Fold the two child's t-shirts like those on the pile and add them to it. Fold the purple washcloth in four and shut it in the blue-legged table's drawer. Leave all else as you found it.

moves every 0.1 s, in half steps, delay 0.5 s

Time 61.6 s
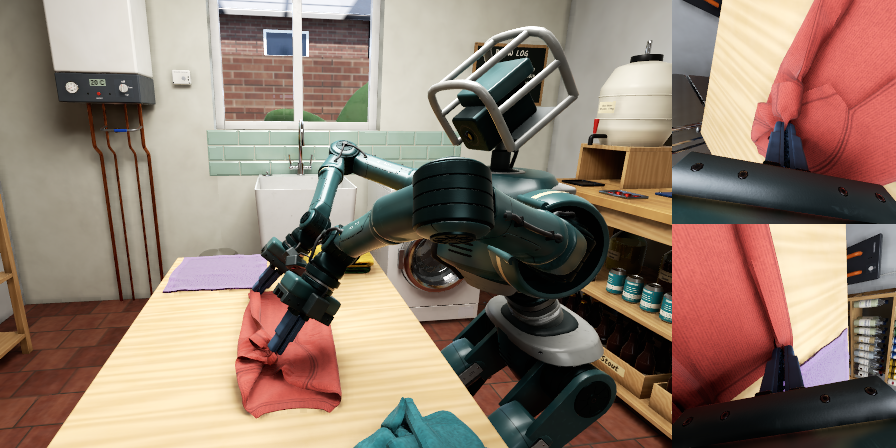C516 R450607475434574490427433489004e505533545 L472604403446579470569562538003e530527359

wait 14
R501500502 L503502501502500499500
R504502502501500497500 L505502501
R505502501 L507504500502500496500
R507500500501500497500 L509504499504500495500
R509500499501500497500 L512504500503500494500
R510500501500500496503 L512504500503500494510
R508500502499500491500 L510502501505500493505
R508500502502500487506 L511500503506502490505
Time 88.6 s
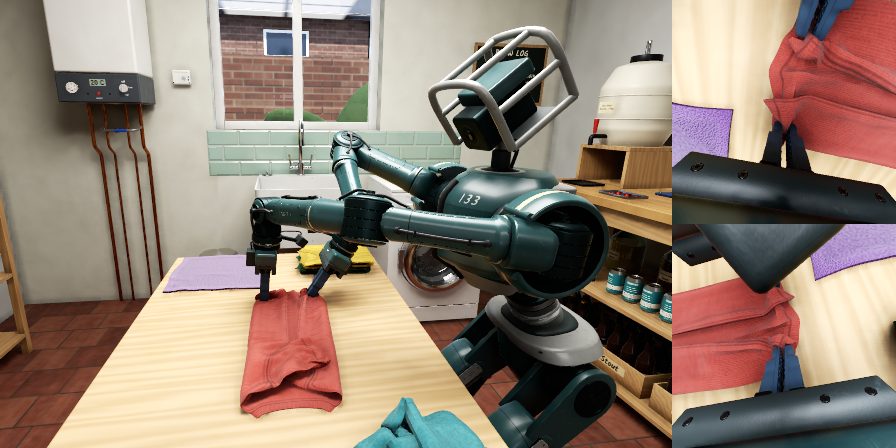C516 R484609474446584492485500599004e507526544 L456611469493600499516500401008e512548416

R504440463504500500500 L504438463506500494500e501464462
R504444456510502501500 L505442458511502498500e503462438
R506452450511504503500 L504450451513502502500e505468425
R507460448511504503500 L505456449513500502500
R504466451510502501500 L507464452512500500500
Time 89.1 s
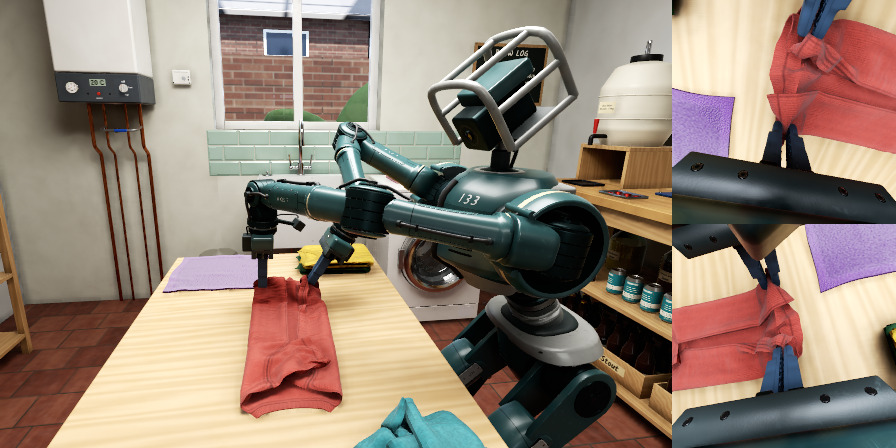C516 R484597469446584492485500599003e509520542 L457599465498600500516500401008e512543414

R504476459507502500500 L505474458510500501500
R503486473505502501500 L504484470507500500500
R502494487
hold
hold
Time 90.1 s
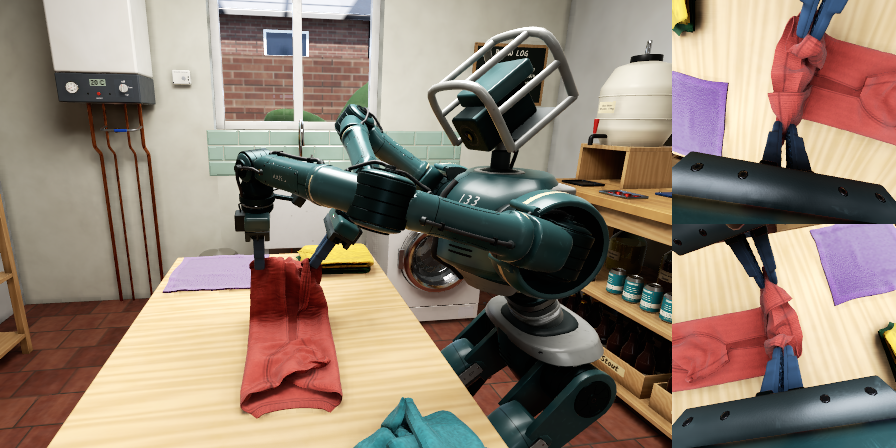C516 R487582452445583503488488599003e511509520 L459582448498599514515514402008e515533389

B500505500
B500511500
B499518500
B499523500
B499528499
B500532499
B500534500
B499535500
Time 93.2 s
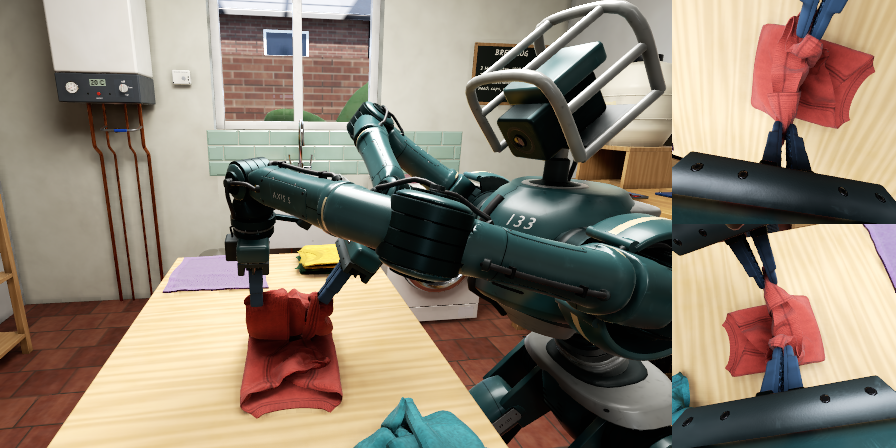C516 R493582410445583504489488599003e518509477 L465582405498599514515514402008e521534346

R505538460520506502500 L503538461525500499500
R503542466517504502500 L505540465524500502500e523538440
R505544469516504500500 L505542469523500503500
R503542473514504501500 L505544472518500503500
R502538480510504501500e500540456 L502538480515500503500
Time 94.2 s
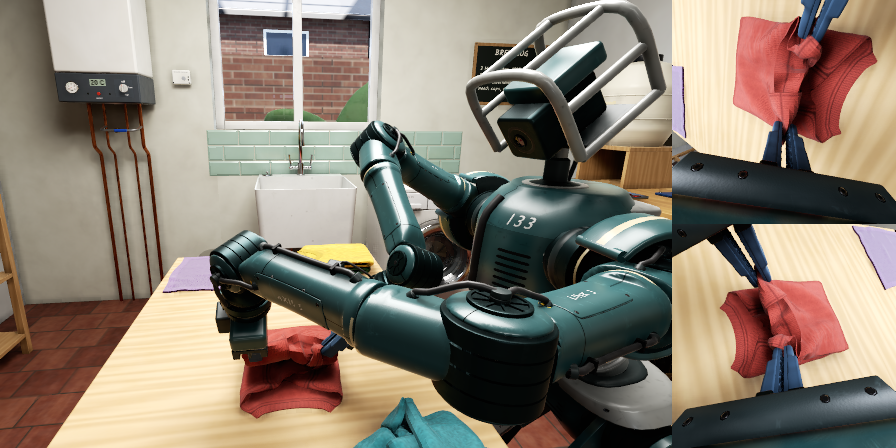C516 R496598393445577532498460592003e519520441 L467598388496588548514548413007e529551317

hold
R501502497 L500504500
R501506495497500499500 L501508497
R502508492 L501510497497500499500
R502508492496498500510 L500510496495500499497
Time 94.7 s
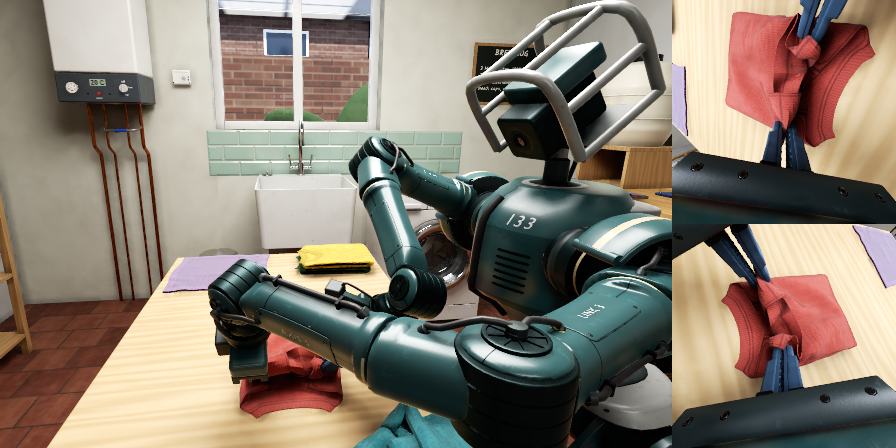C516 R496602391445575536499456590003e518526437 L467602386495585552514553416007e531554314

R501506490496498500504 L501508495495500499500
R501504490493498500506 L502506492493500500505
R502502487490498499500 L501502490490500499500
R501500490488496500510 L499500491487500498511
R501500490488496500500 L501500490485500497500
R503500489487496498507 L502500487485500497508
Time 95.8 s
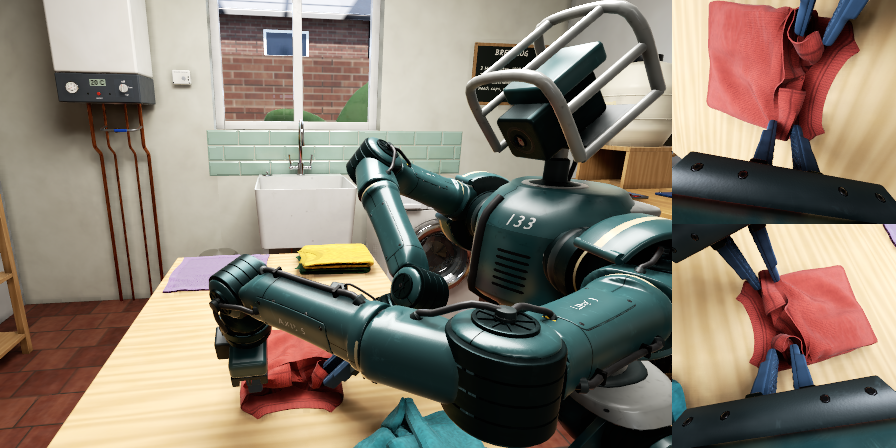C516 R497604386444580523495469595025e516526439 L468605382497592539515539409028e530552317

R506506459481494499500 L506506455477500500500
R506506466483494498500 L506506462478500499500
R503504477483496498508 L504502475481500499507
R501496490486496496500 L502496487484500500500
R501490497493498495506 L501490497487500501504
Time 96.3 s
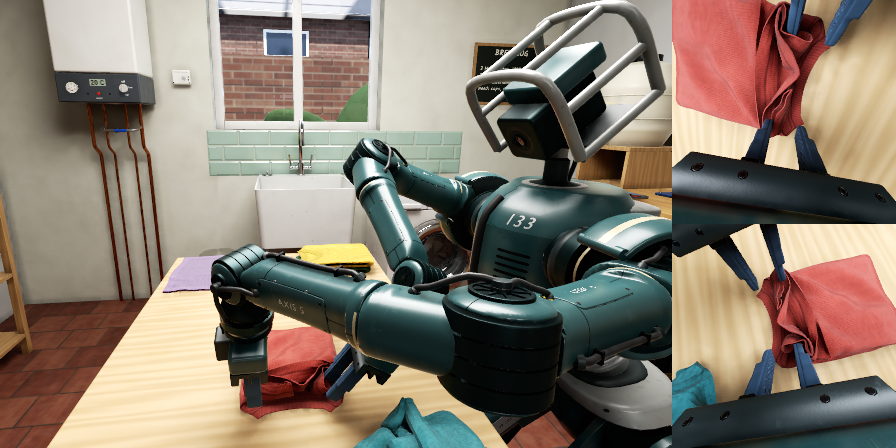C516 R498605378445583507490485598028e515527441 L469605374498598521515521404032e530547317

R499480498497500495500 L500482500492500502500
R499474498498500497505 L500474500494500501504
R497472499498500497500 L500468500494500501500
R498472501498498497503 L499470503497500502503
R498474501 L500472500497500502500e501476506
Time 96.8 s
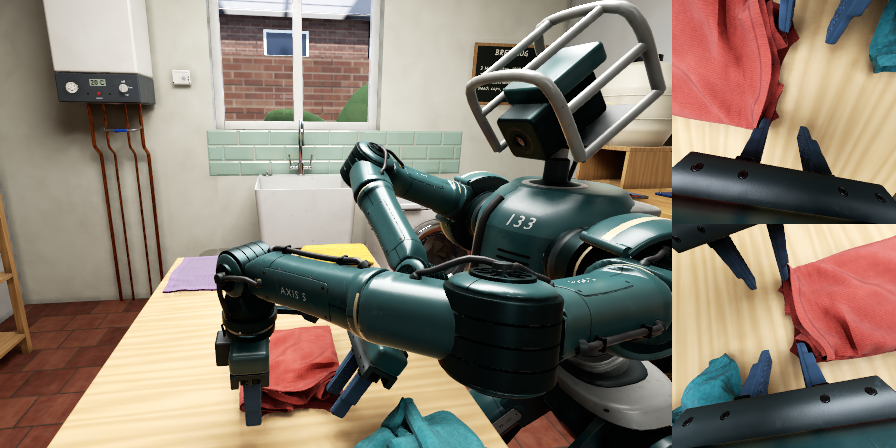C516 R499605373447585494486498599042e513528444 L470605368499600505515505401043e529544319

R498478501501500497500 L502478499e504480502
R498486501 L500486500498500501500
hold
hold
hold
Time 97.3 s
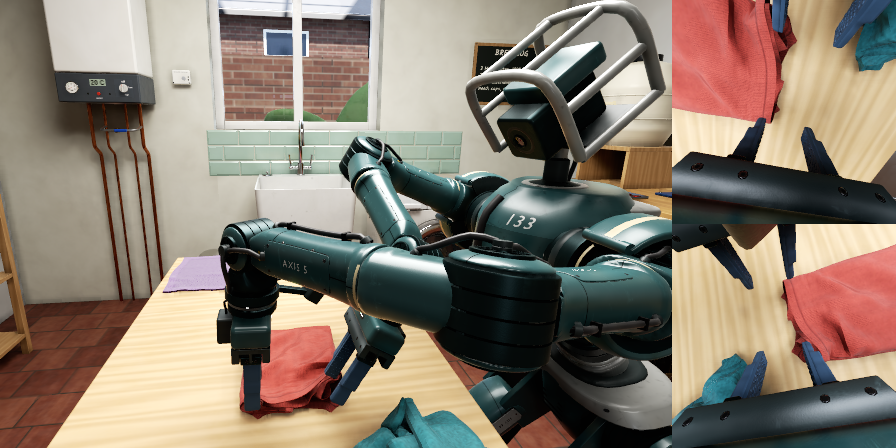C516 R498598373450586492485500599050e513525447 L470598368497600500515501401050e529539320

hold
R498502513501500497500 L498502513500500493500
R496502530500500493500 L497502527502500487500
R493502543501500490500 L496504537502500483500
R491504549500500488503 L495506540502500480500
R492506551501500486500 L495508540504500475500
R491508549503500485500 L494512538505500472500
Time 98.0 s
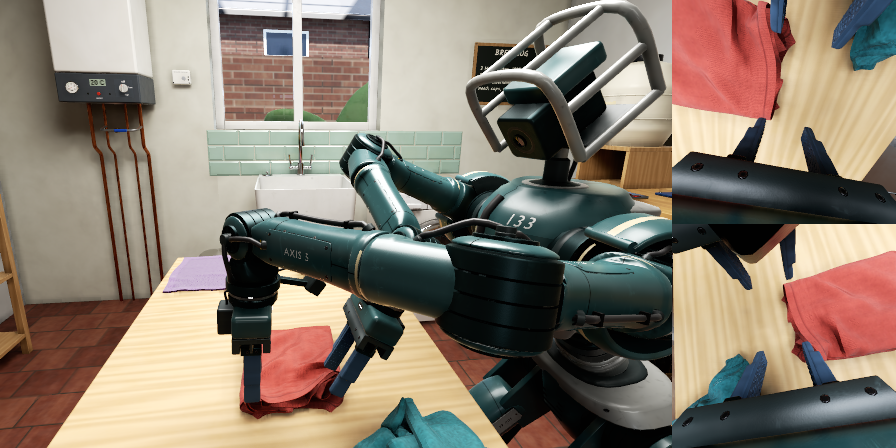C516 R498596373451587493485500599050e513524448 L470596368497600500515500401050e529538322

R494510541503500485500 L496516530505500472500
R496514530504500486500 L498518520504500475500
R498522520502500492500 L500524512
R498530513 L500530507500500496500
R500534507 L500532500
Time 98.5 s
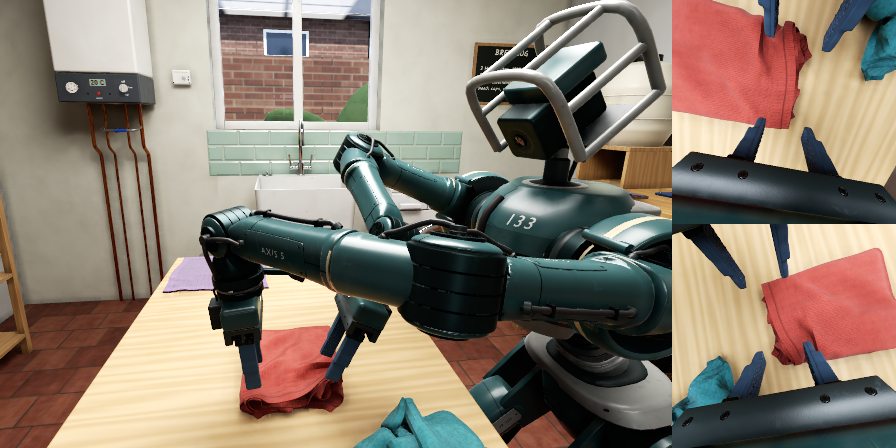C516 R496597384459591493485501599053e510525459 L469597377514599502515500401050e523541333

R500534504 L498530501
R501528497 L500526500
R501522490 L500520500e500502500
R502518483 L499516498
R502516480 L500512500
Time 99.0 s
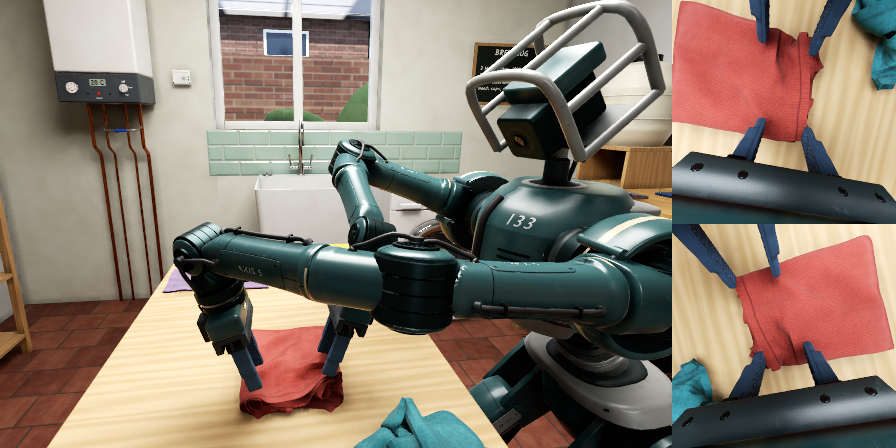C516 R495603391467594495485500599053e507529466 L468604382531595504515500401050e518549346

R503514482 L500512500
R504514484 L499510498
R504514486
L499508498500500500503
R502514496498500497500 L500508500500500500503
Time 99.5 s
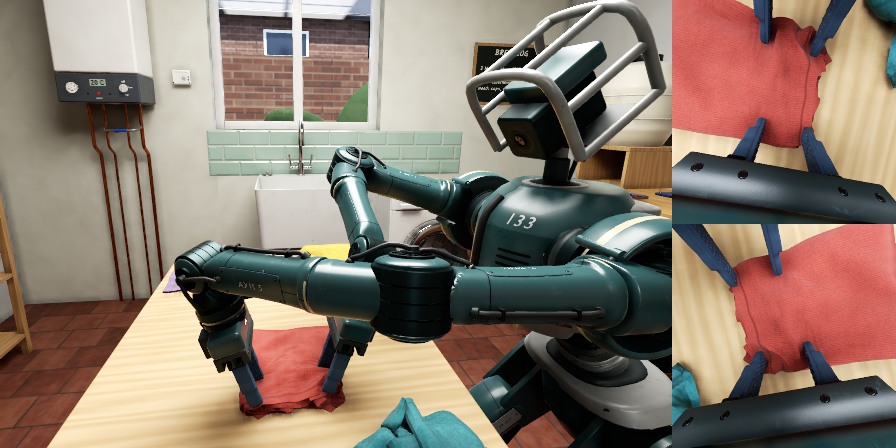C516 R495608389467594495485500599053e506532462 L468609383531595504515500401050e518550346

L500508500500500500497
hold
hold
L501508497499500498500
hold
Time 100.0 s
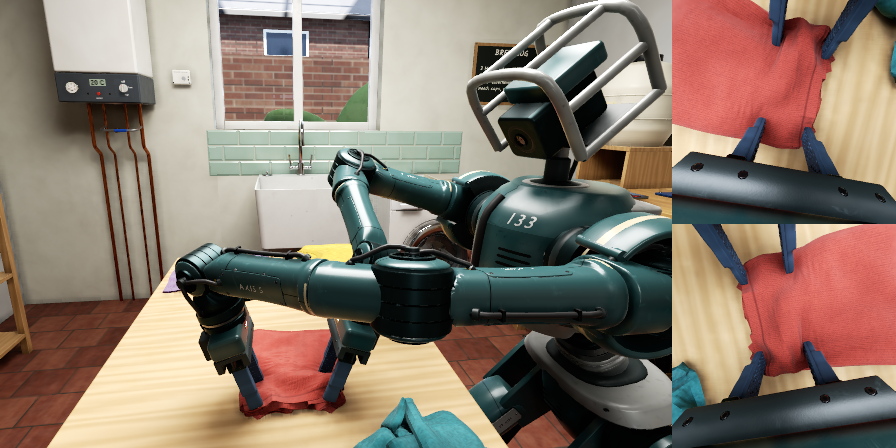C516 R496609387466594496485499599053e507533460 L468610382530595505515500401053e518551346

hold
L499508498499500498503
hold
hold
L500508500500500500497
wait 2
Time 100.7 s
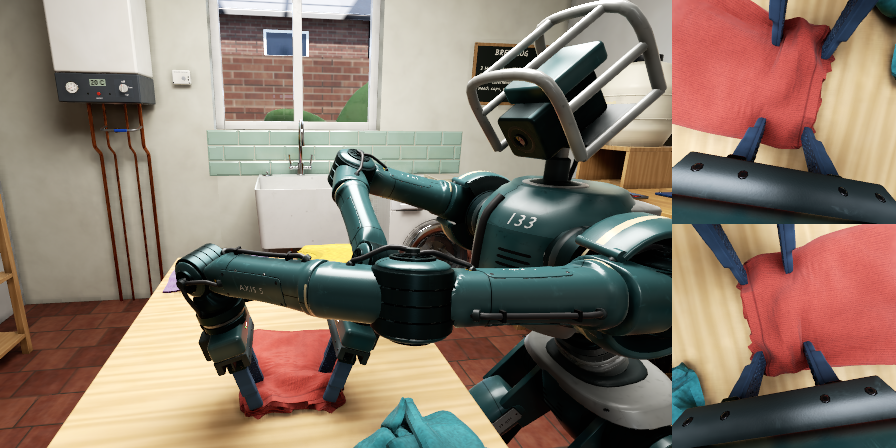C516 R496609387467594497485498599053e507533460 L468610383530595505515500401051e518551346

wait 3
L501508497497500499503
hold
hold
L500508500499500498497
R501512497496500498494 L500508500499500498490
R502512499 L500508500
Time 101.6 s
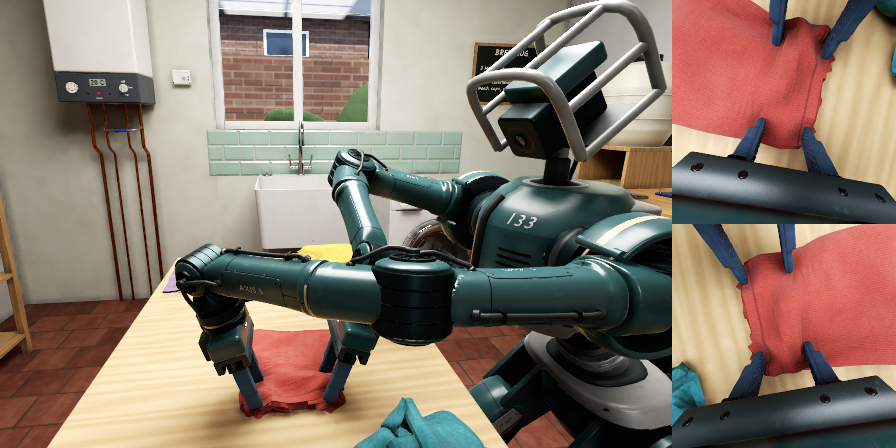C516 R496609387467594497485498599053e507533460 L468610383530595505515501401050e518551346

R500510500496500498490 L500508500500500500496
R501508502496498498490 L499508503
R499510503496498498492 L499508503499500498490
R500510504 L499508505499500498490
R500510504499500498495e500498504 L499508503497500499493
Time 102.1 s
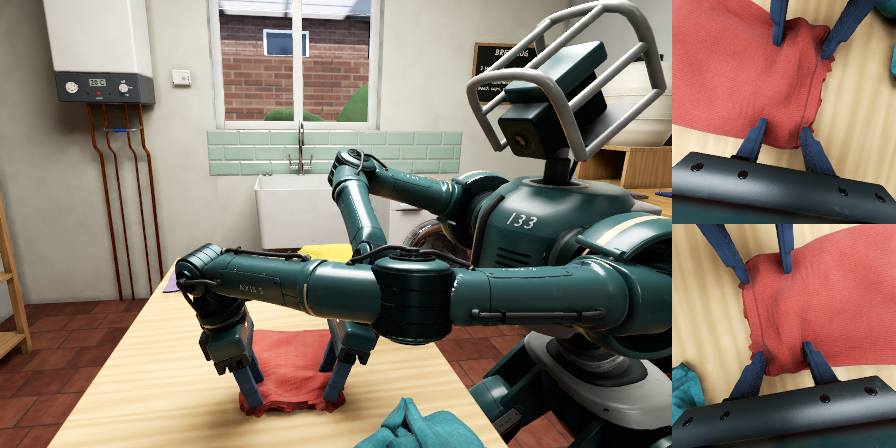C516 R496609387467594497486498599048e507533460 L468610383530595505515500401043e518551346

R499510505 L499508503
R500510504499500498490 L500508504500500500495
R499510505499500498490 L499508505
R500510504499500498491 L499508505499500498490
R499510505 L499508505499500498490
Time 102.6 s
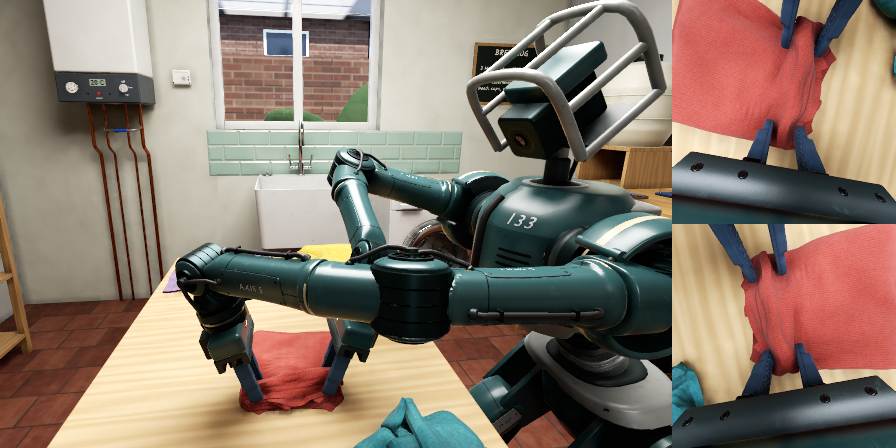C516 R496609388467594495485499599032e506533461 L468610384531595505515500401030e518551347

R500510507499500498493 L499508505500500500493
R500510507 L499510505500500500494
R500510507499500498494 L499510503500500500495
R501510509501500497494 L499510505500500500495
R499510510501500497494 L499510505500500500495
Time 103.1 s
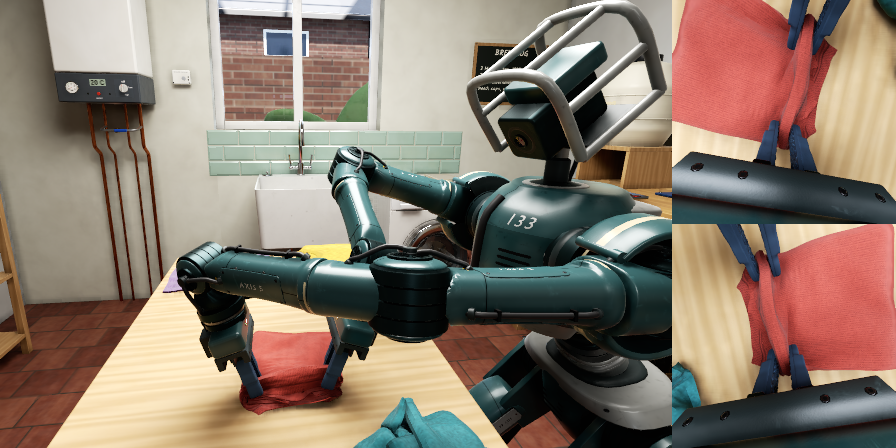C516 R495609389467594496485499599014e507532463 L468610385531595505515500401013e517551349

L499510505
hold
hold
hold
R499508505 L499508503
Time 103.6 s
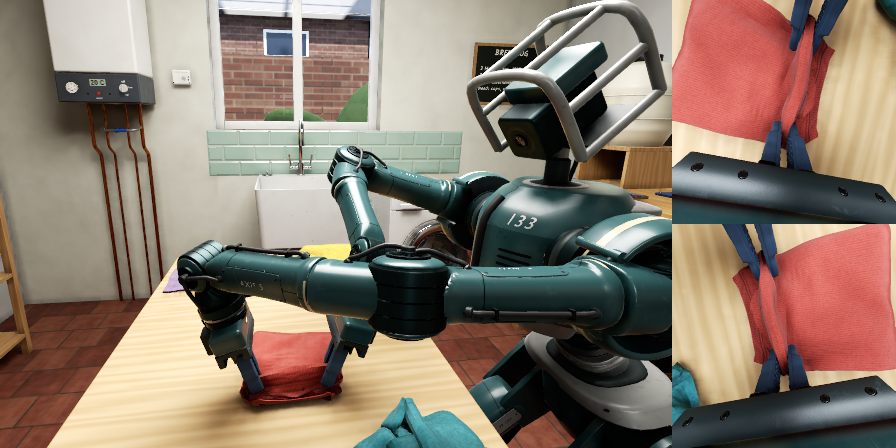C516 R495609390467594495485500599012e506531464 L468610386530595505516500401009e517551349

R499500510 L500498507
R500486512 L499484510
R498470513 L497468515
R499458514 L497458515
R499454514 L499452514
R496454514 L498452513
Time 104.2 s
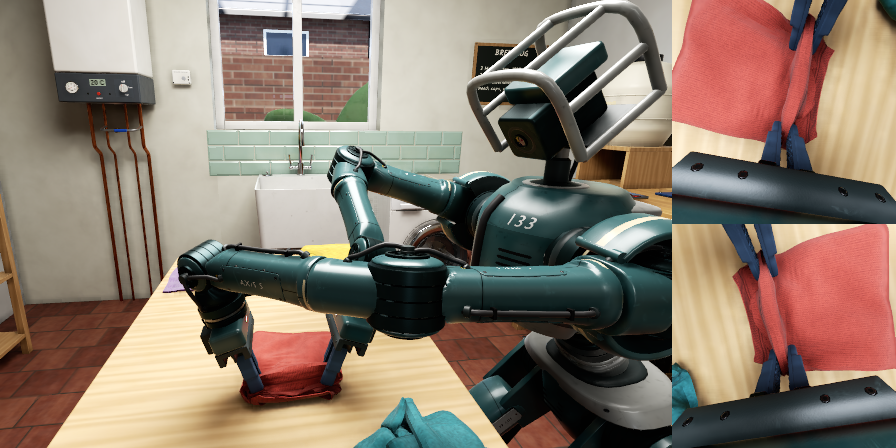C516 R495608391467594495485500599011e506531465 L468610386531595505516500401009e517551350

R497460511 L498460513
R499470510 L499470510
R499484505 L499484505
hold
R500500500
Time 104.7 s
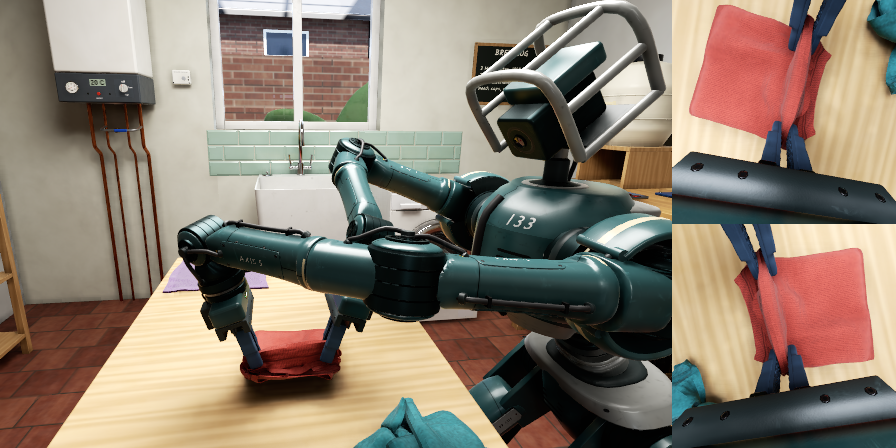C516 R495598395468595495485500599011e508526470 L467599390531595505515500401009e517547354

hold
hold
hold
hold
hold
hold
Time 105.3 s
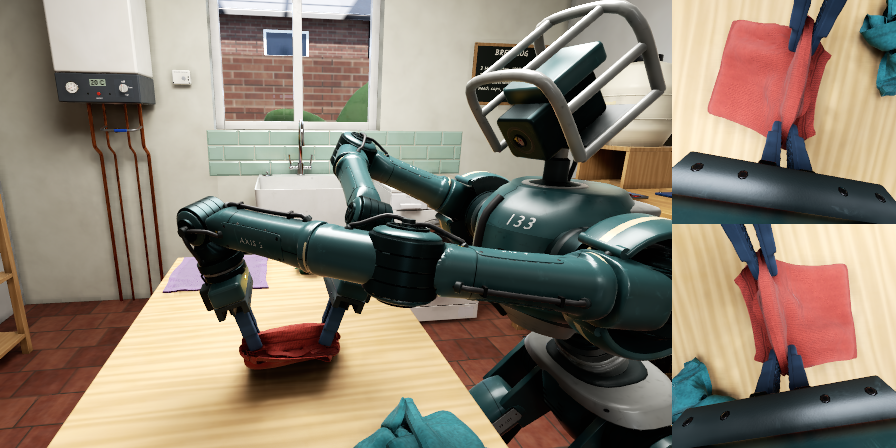C516 R494594396468595495485500599011e508524472 L467595392531595505515500401009e517545356

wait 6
Le501492502
R500496500e502490499 L500494500e501486502
R500482500e502476499 L500480500e501478502
R502466499e502464499 L500466500e500468500
R502454499e501460502 L500454500e501460502
R500452500e501458502 L500452500e499458503
R500458500e500460500 L501458502e501460502
R500462500e500462500 L500462500e500462500
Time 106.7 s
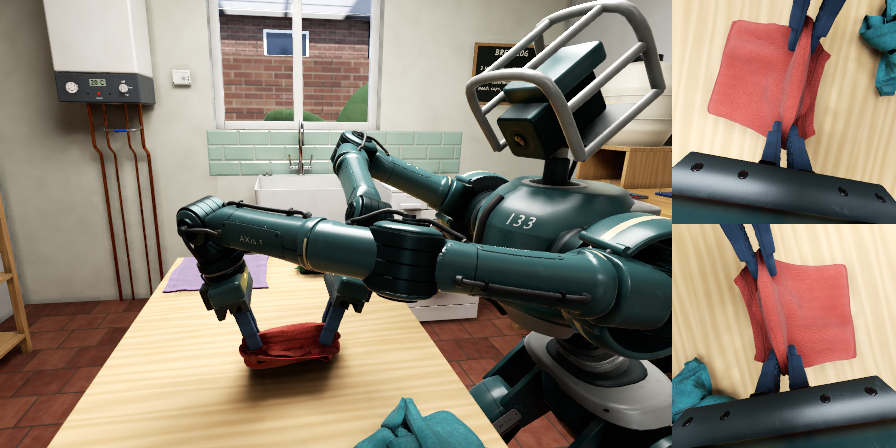C516 R494592396468595495485500599011e509522472 L467593392531595505515500401009e517542356

R500464500e500464500 L500464500e500464500
R500464500e498464501 L500464500e500464500
R500462500e498462501 L500464500e500462500
R500460500e500460500 L500462500e500460500
R500464500e500462500 L500464500e500464500
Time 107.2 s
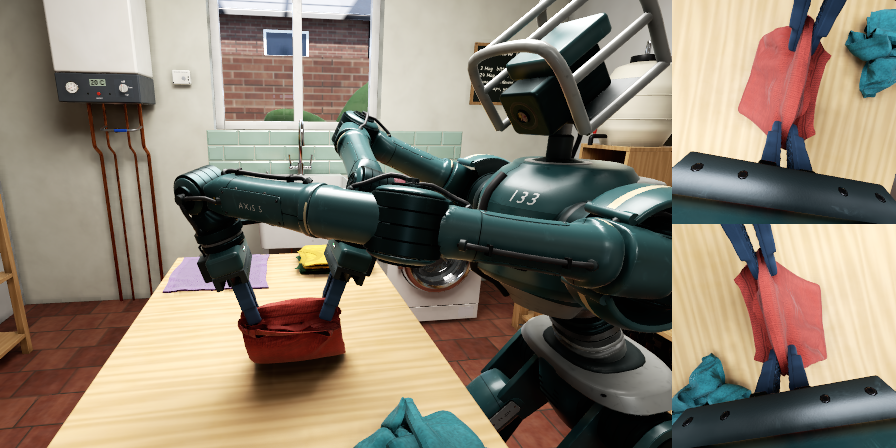C516 R494580396468595495485500599011e509511472 L467581392531595505515500401009e517531356

R500474500e497468499 L500474500e499468498
Re496482498 L500490500e499482498
hold
hold
hold
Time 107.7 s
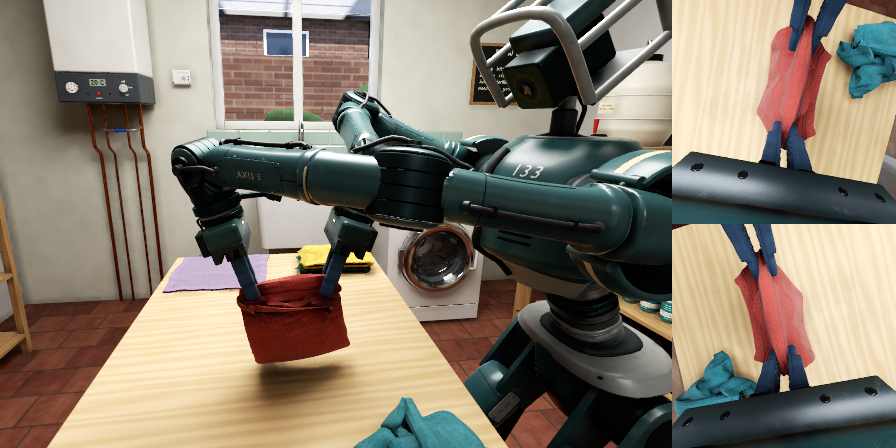C516 R494570396468595495485500599011e509501472 L467571392531595505515500401009e517521356

hold
hold
hold
hold
R501494506500496500500 L501494502500496500500
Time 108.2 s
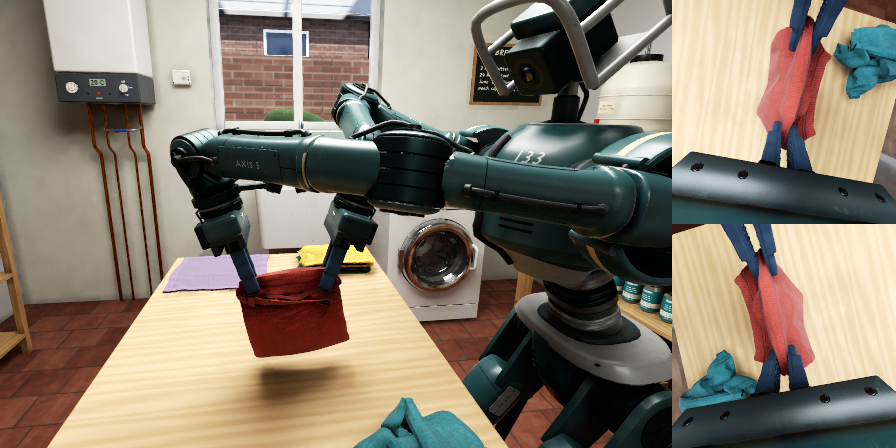C516 R494569396468595495485500599011e509499472 L467570392531595505515500401009e517519356

R502490515500490500500 L503488505500490500500
R502488520500486500500 L506486506500486500500
R503486521500486500500 L507484508500486500500
R504484523500484500500 L507484508500484500500
R505484525500480500500 L509482508501480502500
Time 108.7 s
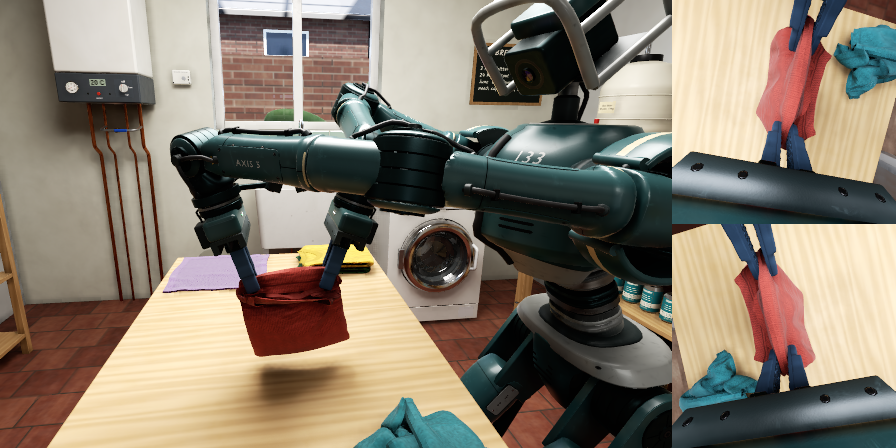C516 R494569397468595495484500599011e509499473 L467569392531595505516500401009e517519356

R503484526500478500500 L511482507501478502500
R506484527500476500500 L511482507502478499500
R507486528500474500500 L513486506502476499500
R507490528500474500500 L517488506500474500500
R507492528500472500500 L521490504500470500500
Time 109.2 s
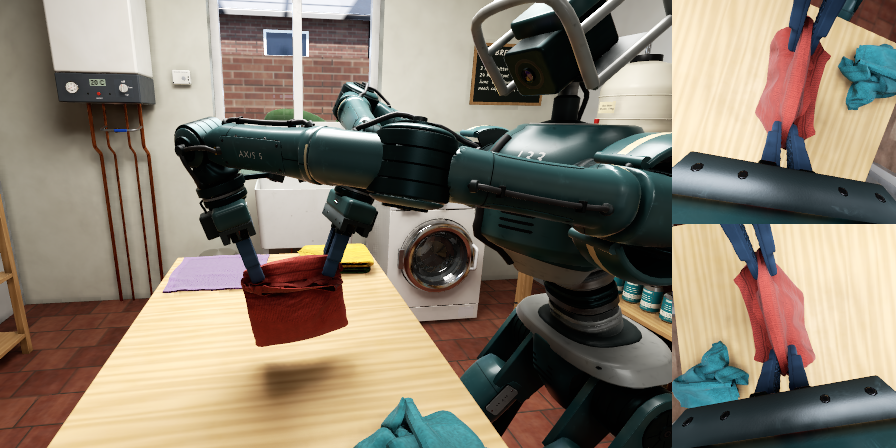C516 R495565403469594490470500595011e510498482 L469565394529595509531500405009e518516352

R509492527500470500500 L523492503500470500500e510486462
R509494527500468500500 L525494504502470499500e512484461
R509494527500468500500 L528494505502468499500
R511496526502466499500 L531494505500466500500
R511496526502466499500 L534494506500466500500
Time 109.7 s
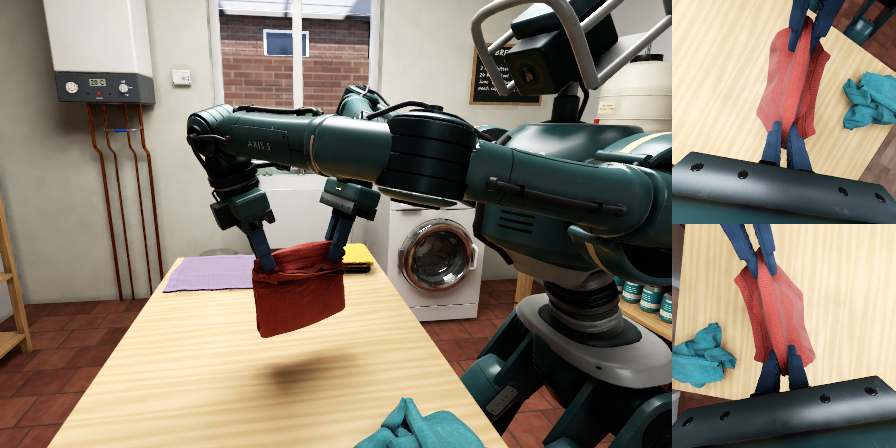C516 R497562410472594483448500586011e512499494 L473562396526595516552500414009e520514344

R512496528500466500500 L536496507500466500500
R511496526500466500500 L538496506502466499500
R512498525500466500500 L538498506501466497500
R511498524500466500500 L538498506499466498500e521484469
R510498525500466500500 L536500507500466500500e522478474
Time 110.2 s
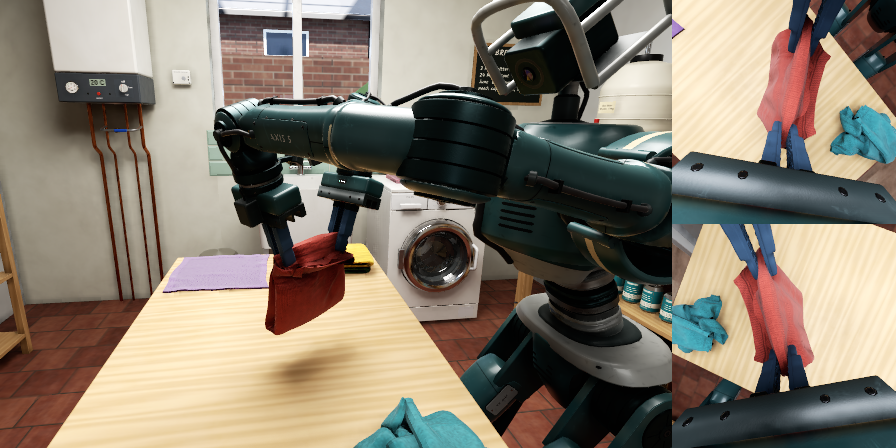C516 R499560417477594476428500569011e514502504 L480560397521595522572500431009e523511335

R510500525500466500500 L536498507500466500500
R511500524500468500500 L537500508502468499500
R510500522502468499500 L535500512502470499500
R508500521503470501500 L533500513499470498500
R508500521500472500500 L534500515499472498500
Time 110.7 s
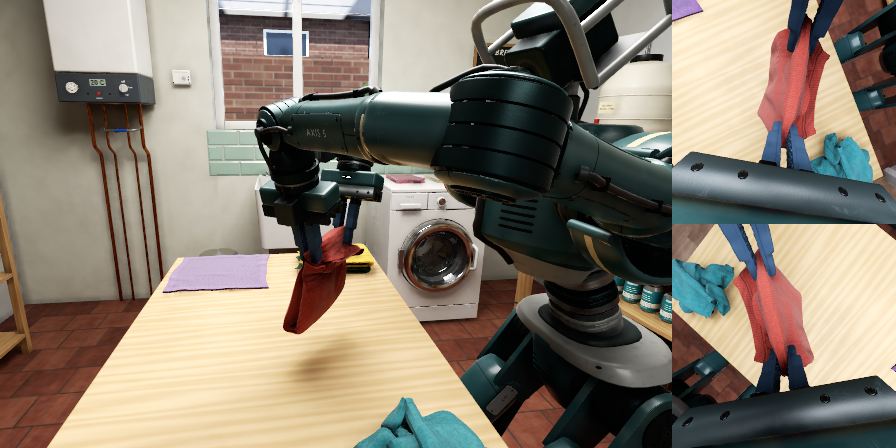C516 R502559424486594470409500541011e519508516 L491559399512595528591501459009e529507324

R509500520500474500500 L532500516500474500500
R508500518500474500500 L531500517500474500500e512476500
R507500517500476500500e511500512 L530500515500476500500
R506500515500478500500e510502513 L527500514500478500500
R505500513500480500500 L526500513500482500500
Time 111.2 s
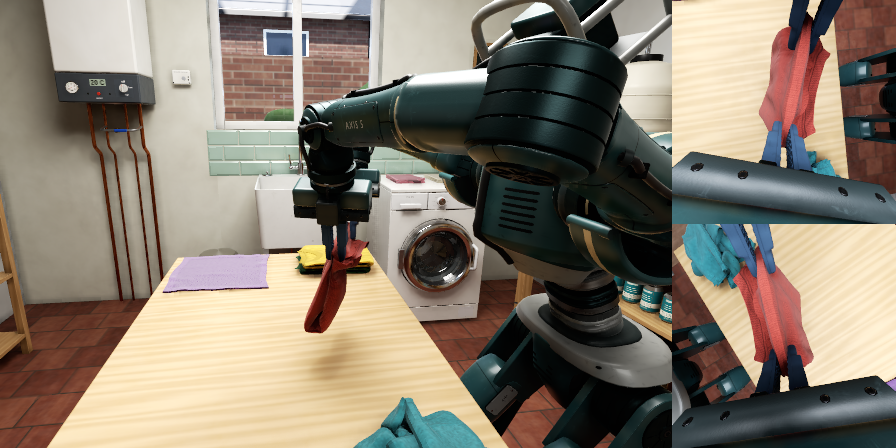C516 R504559430495594467401500514011e522512522 L500559402504595531599500485009e534503320

R504500511500482500500 L523500512501484497500
R504500511500484500500 L520500511499484498500
R505500509501488502500 L517500509500486500500
R503500505501492502500 L510500506
hold
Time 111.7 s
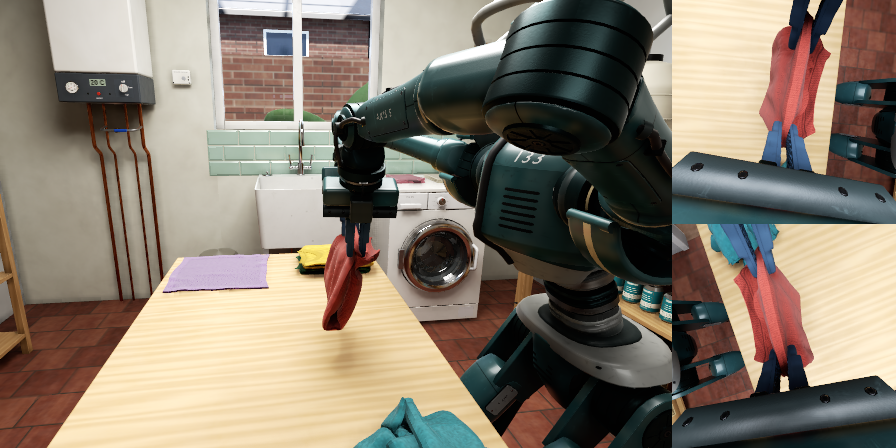C516 R506559435502594467400500494011e524514526 L508559406498595531600501506009e536497320

hold
hold
hold
L500500500500498500500
hold
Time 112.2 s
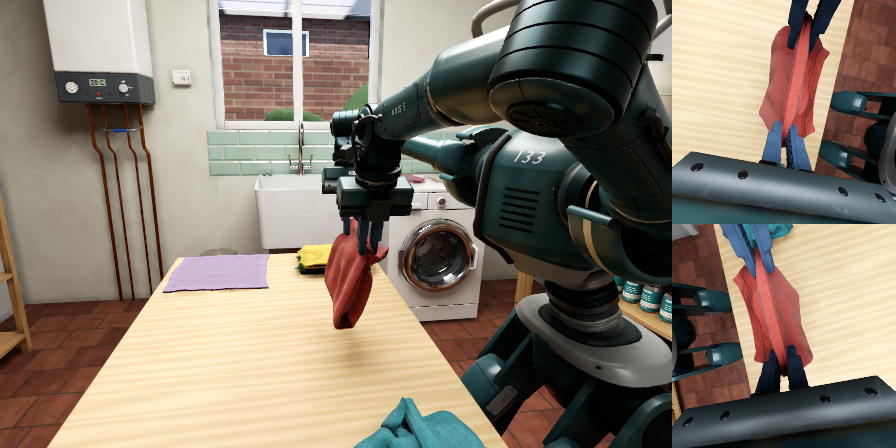C516 R507559436504594467401499485011e525514527 L512560408495595531599500514009e537495321

hold
hold
hold
hold
hold
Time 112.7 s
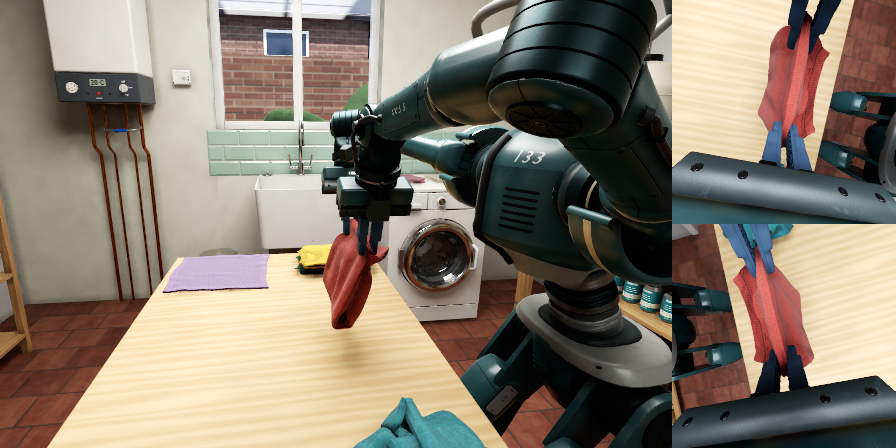C516 R507559436504594468401499485011e525514527 L512560409495595531599500515009e537495321

hold
hold
hold
hold
hold
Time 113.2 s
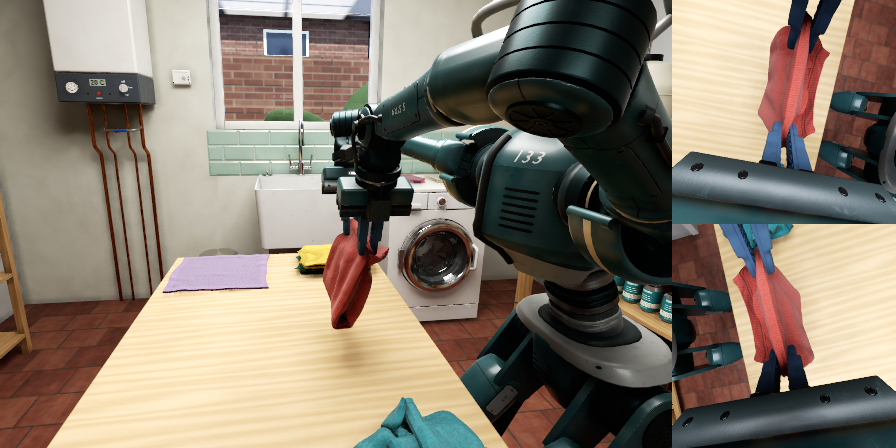C516 R507559436504594468401499485011e525514527 L512560409495595531599500515009e537495321

hold
hold
hold
hold
hold
hold
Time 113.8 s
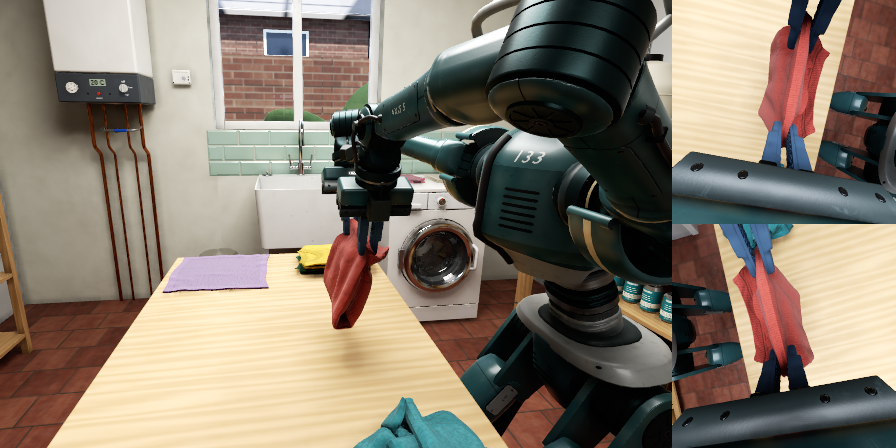C516 R507559436504594468401499485011e525514527 L512560409495595531599500515009e537495321

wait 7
B500499500
B499496500
B498493500
B498490500
B497487500
B496484500
L500498500 B496482500
B495479501
B495477501
B494474500
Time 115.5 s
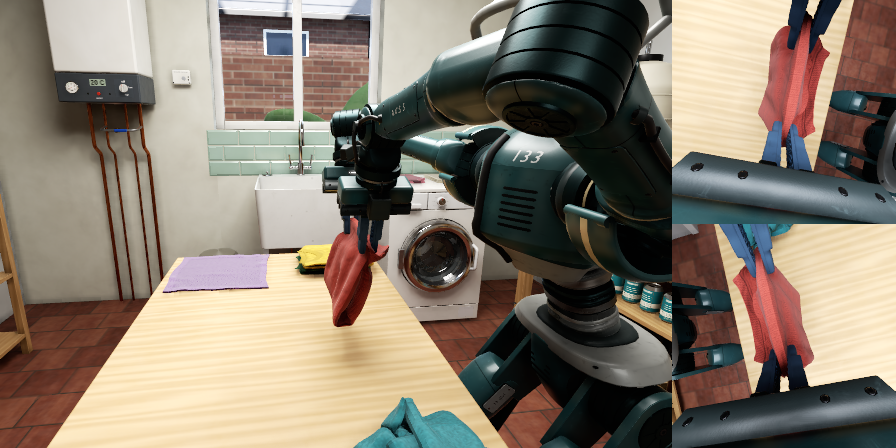C516 R507559440504595468401499485011e526514531 L512560412495595531599500515009e537495325

B494472500
B493470500
B492468500
B492466500
B492465501
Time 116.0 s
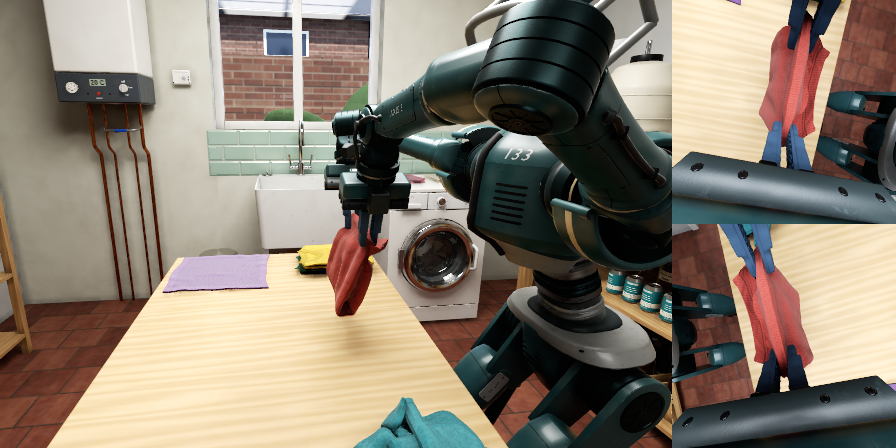C516 R509559451504594468401499485011e527514543 L513559423495595531599500515009e538495337

B492463501
B491462501
B491462500
L500500500 B491461500
B491460500
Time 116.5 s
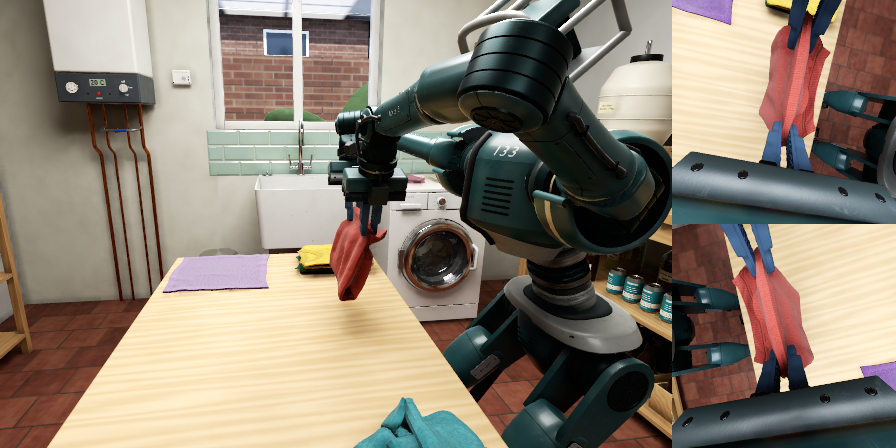C516 R510559468504594467401499485011e528514560 L515559440495595531599500515009e540495355

B491459501
B491460501
B490460501
B491461500
B491461500
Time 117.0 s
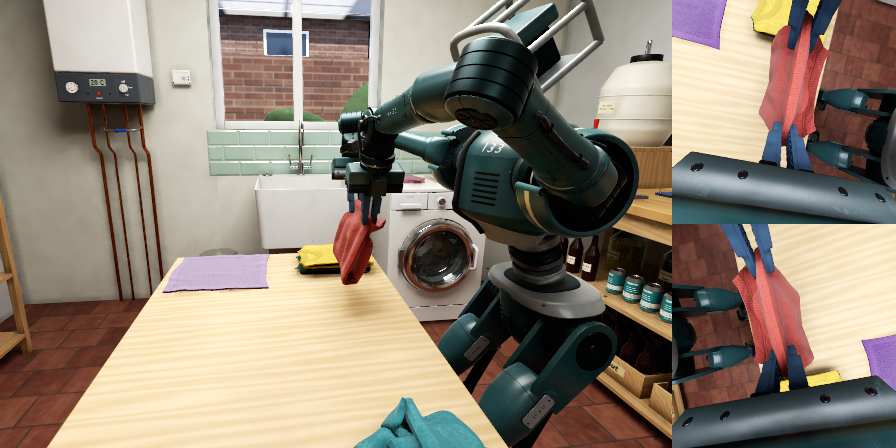C516 R512559489504595468401499485011e530514582 L517559461495595531599500515009e542495376

B491463500
B491464501
B492465501
B493466500
B493468500
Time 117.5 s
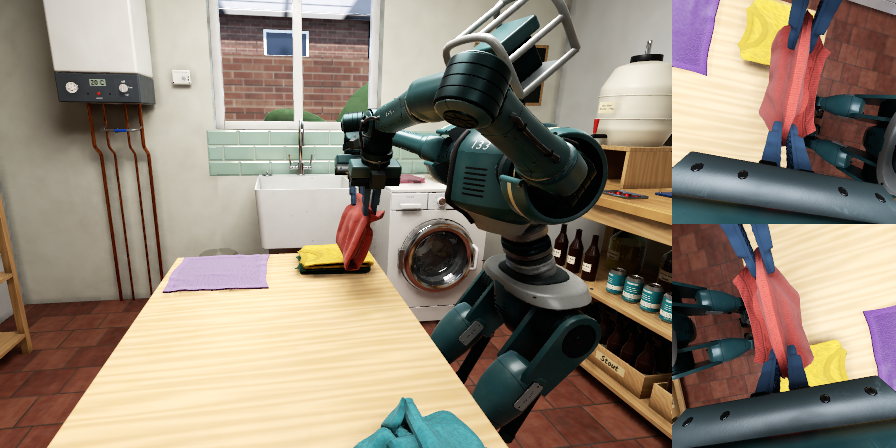C516 R515559511504594468401499484011e532514603 L519559483495595531599500515009e545495398

B493471500
B493473500
B494475500
B495476501
B496479501
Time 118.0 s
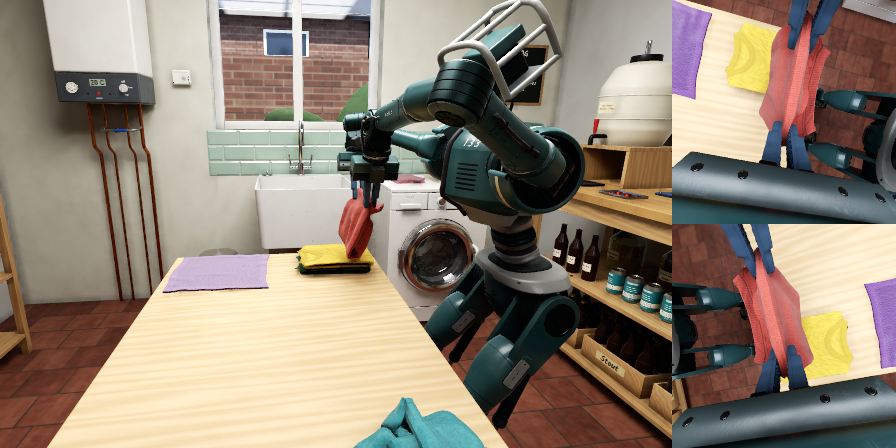C516 R516559528504594468401499484011e534514619 L521559501495595531599500516009e546495413

B496482500
B496486500
B497488500
B498491500
B499494500
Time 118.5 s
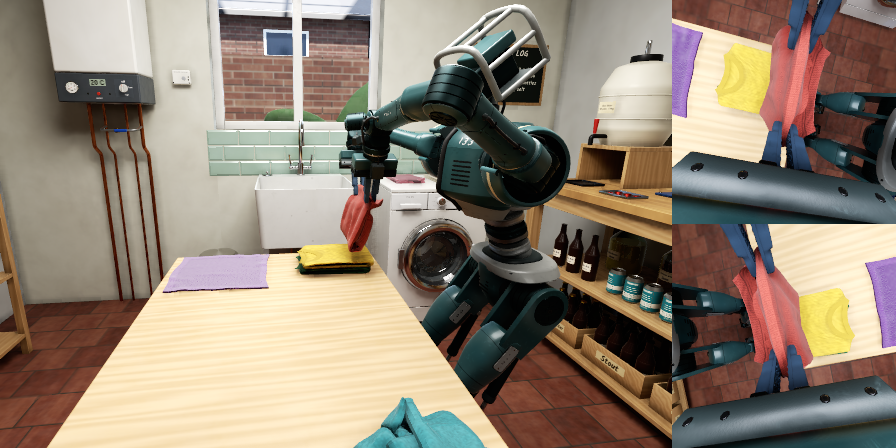C516 R518559544505594467401499484011e535514636 L522559517495595531599500516009e548495430

hold
hold
hold
hold
hold
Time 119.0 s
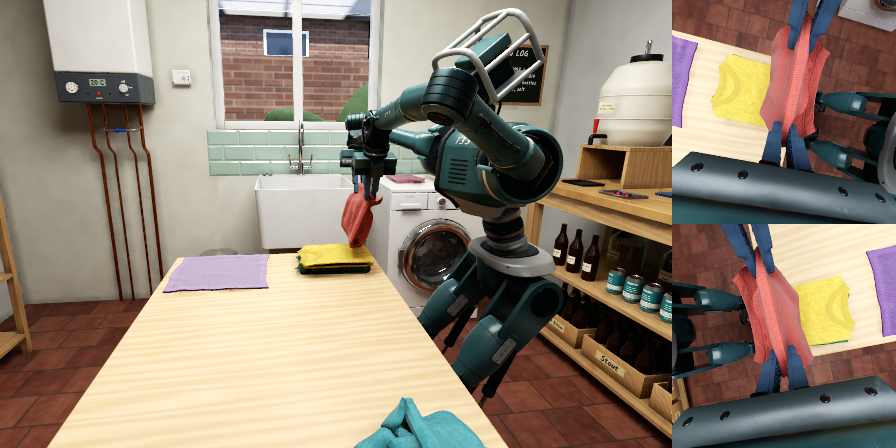C516 R518559551505594467401499484011e536514642 L523559523495595531599500516009e549495436

hold
hold
hold
hold
hold
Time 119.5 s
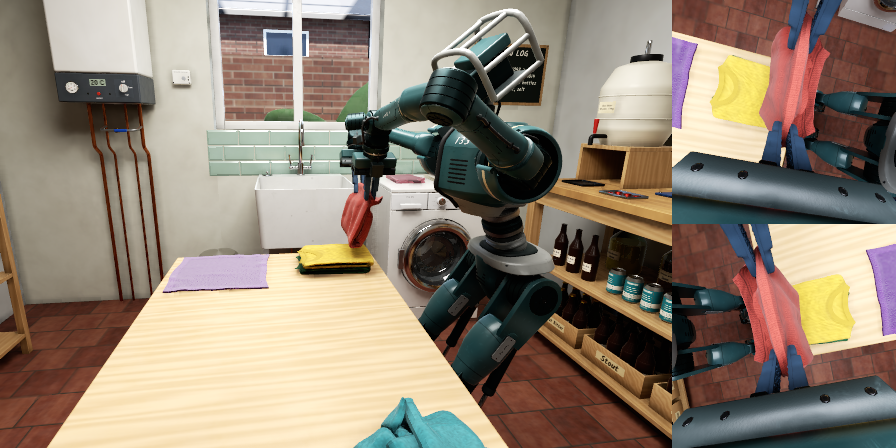C516 R518559551505594468401499484011e535514642 L523559524495595531599500516009e549495436

hold
hold
hold
hold
hold
